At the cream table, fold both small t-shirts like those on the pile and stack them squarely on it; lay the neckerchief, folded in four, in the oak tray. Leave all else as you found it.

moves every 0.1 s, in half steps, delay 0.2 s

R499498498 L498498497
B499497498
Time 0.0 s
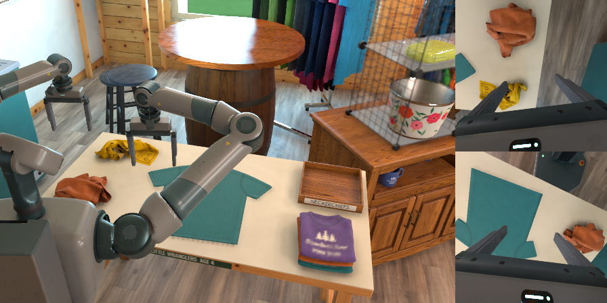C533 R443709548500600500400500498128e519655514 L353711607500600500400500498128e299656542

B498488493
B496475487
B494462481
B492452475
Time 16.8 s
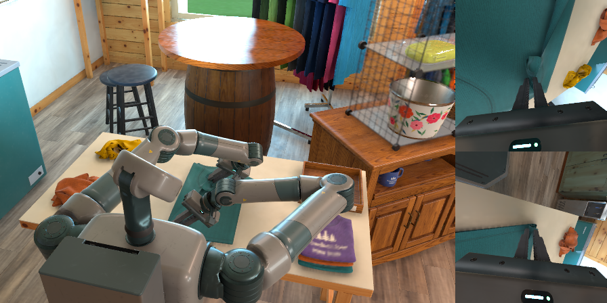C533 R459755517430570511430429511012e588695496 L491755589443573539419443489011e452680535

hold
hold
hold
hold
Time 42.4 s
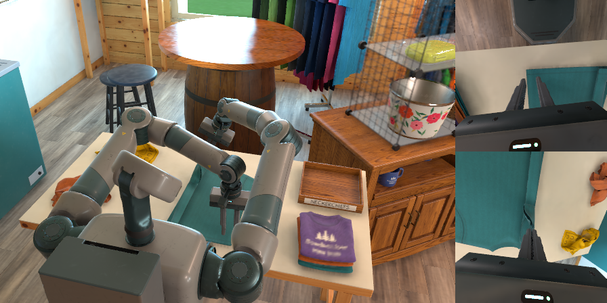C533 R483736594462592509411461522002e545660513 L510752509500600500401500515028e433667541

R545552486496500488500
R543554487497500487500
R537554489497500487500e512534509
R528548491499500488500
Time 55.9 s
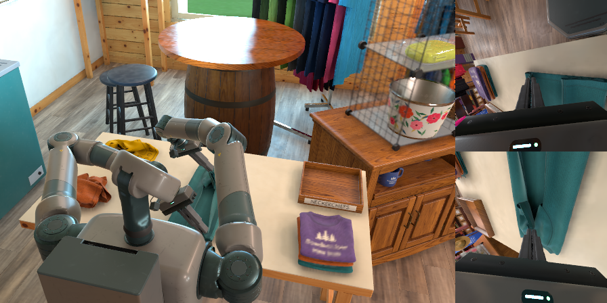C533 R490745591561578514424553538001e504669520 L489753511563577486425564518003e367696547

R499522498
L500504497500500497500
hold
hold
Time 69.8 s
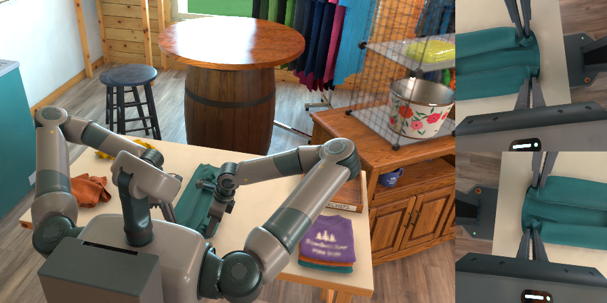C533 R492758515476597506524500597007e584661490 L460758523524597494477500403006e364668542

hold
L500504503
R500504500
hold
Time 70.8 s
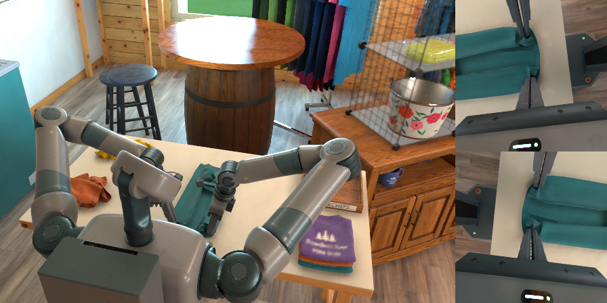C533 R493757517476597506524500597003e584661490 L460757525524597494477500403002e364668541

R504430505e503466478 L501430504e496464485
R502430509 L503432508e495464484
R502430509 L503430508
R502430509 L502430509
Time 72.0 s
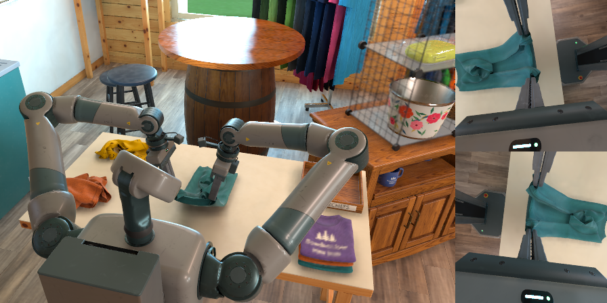C533 R494722522476597503523502597003e585646480 L461722530523597493476498403002e361652534

R504458515 L505458516496500501500
R502476509 L502476509
R501488504 L501488502
hold
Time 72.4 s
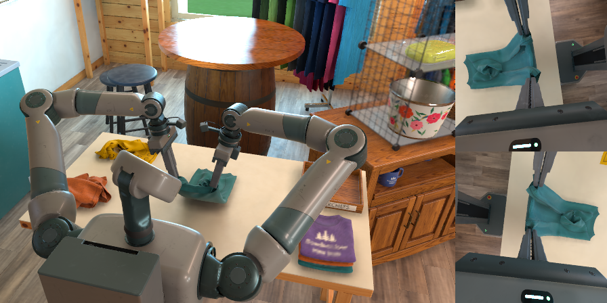C533 R495713526475597500523505597003e583644480 L462712534522597490476495403002e363650533

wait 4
R499500498 L499500498
hold
L497500500
hold
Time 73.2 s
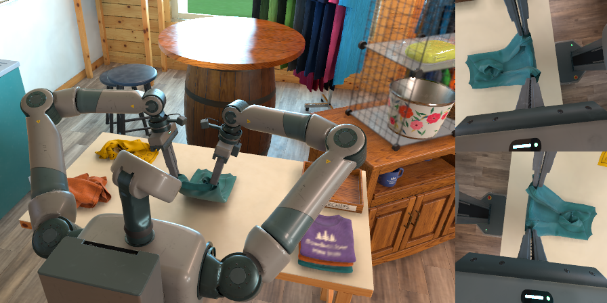C533 R495711527475597501523505597003e583644480 L463711535522597489476494403002e364649533

hold
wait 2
R503500510497500500500 L502500509
R504500522 L504500522
R509502541496500501500 L508502539496500501500e517510512
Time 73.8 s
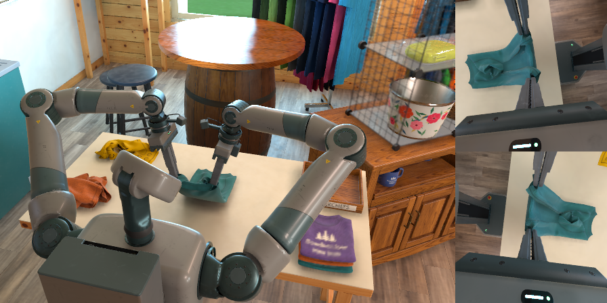C533 R495711527475597501523505597003e583644480 L462711535522597489476494403002e363649533

R510506553496500501500 L510504553
R513508559496500501500 L513506559496498501500
R513510559496500501500 L513510559496498501500
R513510559496500501500 L513512559496498501500
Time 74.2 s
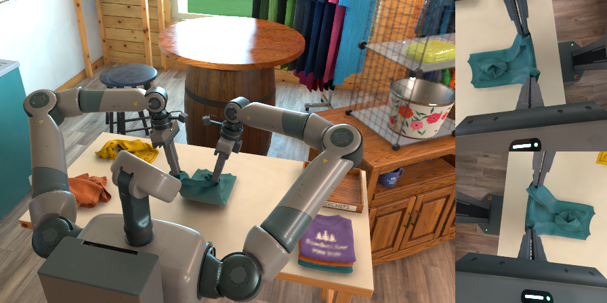C533 R497712533475597498523508597003e581646483 L464712541522597487476492403002e365651535

R513512559496500501500e477522536 L513512559496500501500
R513514559496500501500e474520535 L511514557496500501500
R513516556496500501500 L513516556494500502500
R513520556494500502500 L513520556494498502500
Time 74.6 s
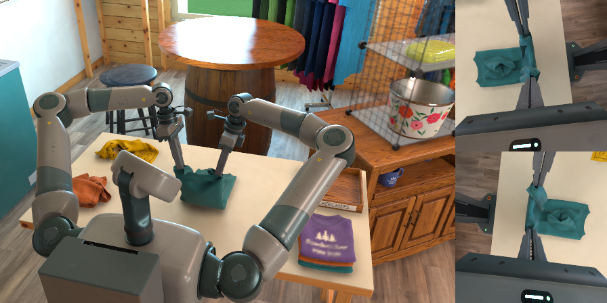C533 R499714544474596495523512597003e578650489 L466714552521596484477489403002e370655538

R514524555494500502500 L513524556494498502500
R513530553493500501500 L513528553496500501500
R510532553494500499500 L513530553496500501500e542526518
R512534551494500499500 L512532551496500501500e545528518
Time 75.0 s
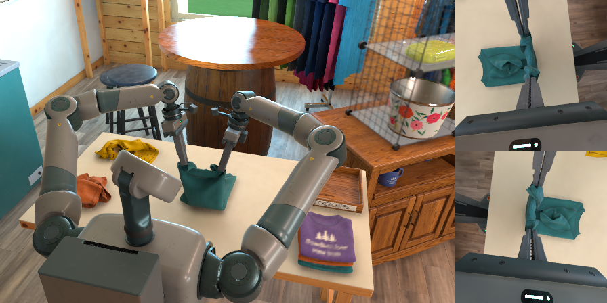C533 R501718554473596491523516596003e574655495 L468718562520596480478485404002e377659542

R512534551496500501500 L512532551494500502500e549530518
R512534549494500502500 L511536550494500502500e549534518
R511536547494500502500 L512536549494500502500
R511538547494500502500 L511538547496500501500
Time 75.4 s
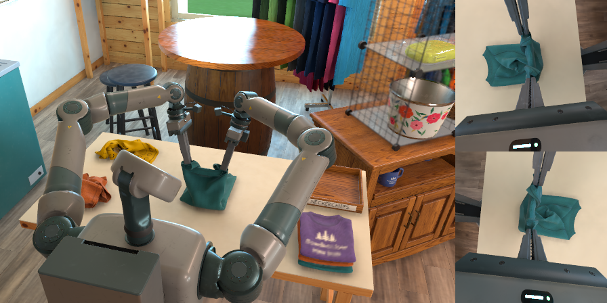C533 R504724564473595487522520595003e569660502 L470723572519595476478481404002e384664545

R510540545496500501500 L510540545496500501500
R510540545496500501500 L510542543496500501500
R510542543496500501500 L510542543494500502500
R509544541496500501500 L510544543
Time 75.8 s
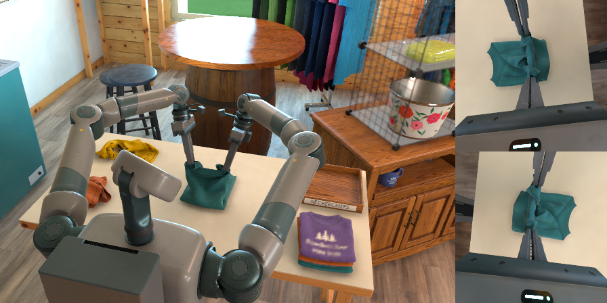C533 R506731573471594483522524595003e563667508 L473730581519594472478477405002e392670548

R511546540496500501500 L509546541496500501500
R509548538496500501500 L509548538497500502500
R510550535 L507548535497500502500
R509552534497500500500 L509550534497500502500
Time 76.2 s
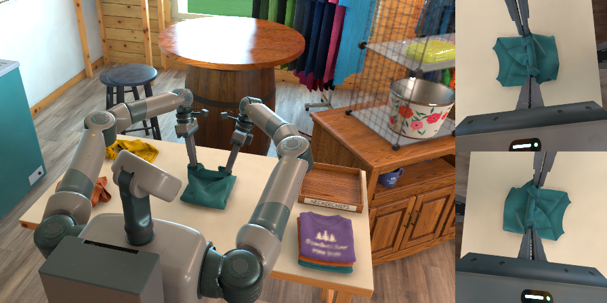C533 R508738581470593480521527594003e556675514 L474738589518593469478473406002e401677549

R509552531496500498500 L507552532
R505544526 L505544526498498501500
R503534518497500500500 L503536518
R501518507 L501520507498500501500
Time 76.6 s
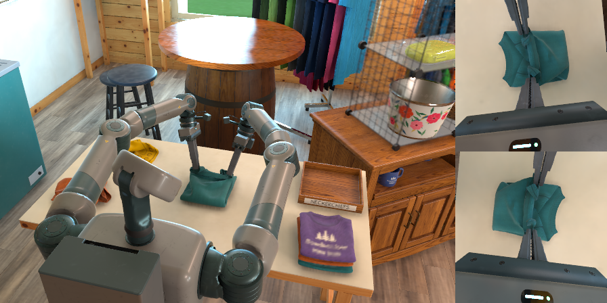C533 R509748587470592477521530593003e547683519 L476747595517593466478470407002e412684550

hold
hold
L499498496
hold
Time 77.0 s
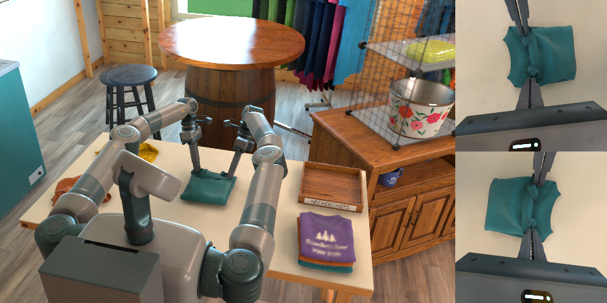C533 R510752590470592476521531593003e540688521 L477752598517592465478469407002e419689549

hold
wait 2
R499498493 L498496494
R500498490 L498496491
hold
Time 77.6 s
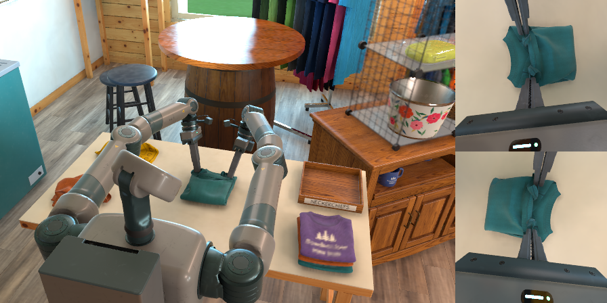C533 R510752591470592476521531593003e540688521 L477752598516592465478469407002e419689549

hold
hold
hold
R498502501506500498500 L497502502506500498500
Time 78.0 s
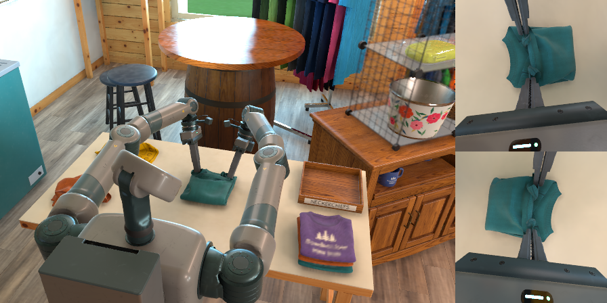C533 R510752590470592476521531593003e541688521 L477752598516592465478469407002e418689549

R499504508512502499510 L499506508512500496510
R503504513515502496509 L498506514515500496500
R504502515513500497518 L501502514515498496522
R504500515513500497500 L502500516515498496500
R503500518516500498500 L503500518515500496523
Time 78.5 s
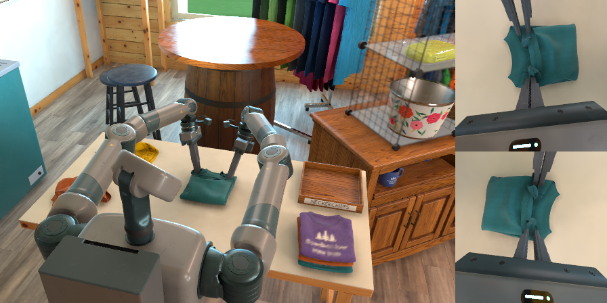C533 R510753592471594481522526594012e544687520 L477753599518594470478474406002e414688550

R505500516516500498500 L503502518515500496500
R505500516515500496505 L505500516513500497504
R506500521515500496500 L507500522515500496500
R506500528519500495500e502490499 L508500529519500495500
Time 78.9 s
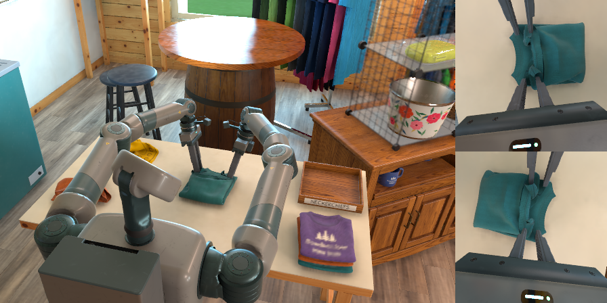C533 R511754595473596489522518596024e548685519 L477754603520596478478483404025e410686550

R509500534522500496500e504494499 L507500532521500494500
R508498537524500494500e504496499 L509500534522500493500
R508498537524500494500e508500497 L507498535524500494500
R507498535524500494500e508498497 L507498535524500494500
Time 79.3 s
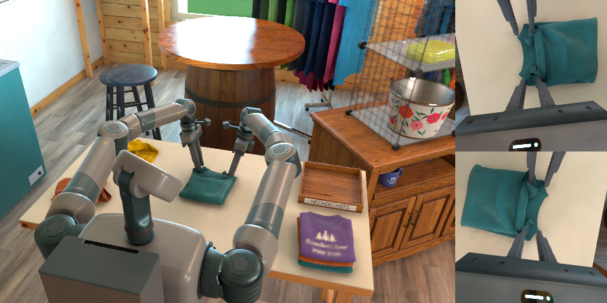C533 R512754600475597499523507597029e550683518 L479754608522597488478493403029e408685550

R509494534522500496500e508496494 L507492535524500494500
R512486531524500494500 L506486534524500494500
R515470526524500494500 L499470531524500494500e484478499
R519452518522498496505 L491454525522502496505
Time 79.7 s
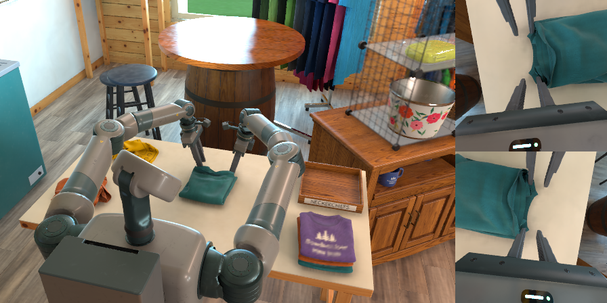C533 R513754607478597512522493597029e552681517 L480754615525597502477507403029e405684551

R522436506515492496500 L484438515515508496500
R526428495508486497504 L474428505507514499504
R528422484502482496500 L466422499504518502500
R533420477500480497500 L459418493502520503500
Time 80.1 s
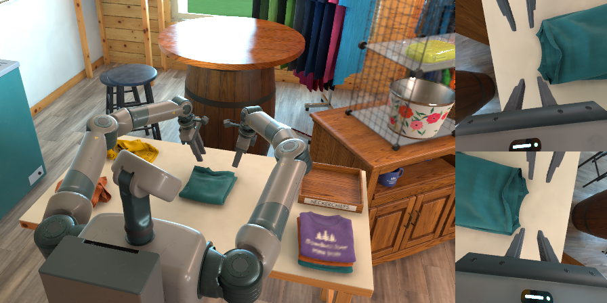C533 R517747611481595524521480596034e557676514 L479747620528595513476520405034e400679550

R531424471500482497500 L460424488502518503500
R525436470500486497500 L463436485501514504500
R514462479 L477462487500508503500
R507482489 L489482493498504501503
